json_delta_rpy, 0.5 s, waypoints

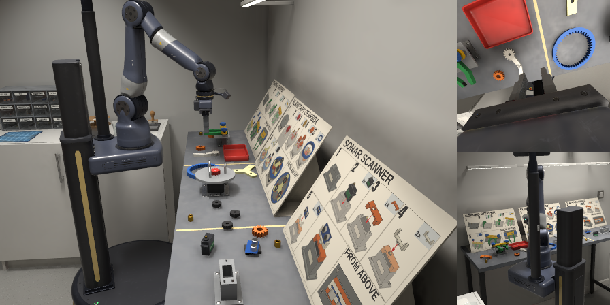R 320 -218 136, 0 0 -100, -28 -96 0, 31. Base. Camera -73 -1557 529, 32 89 -33, 94 -35 -1

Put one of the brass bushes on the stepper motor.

{"arm": {"position": {"x": 39.4, "y": 187.0, "z": 0.3}, "rotation": {"roll": 0.0, "pitch": 0.2, "yaw": 1.0}}}
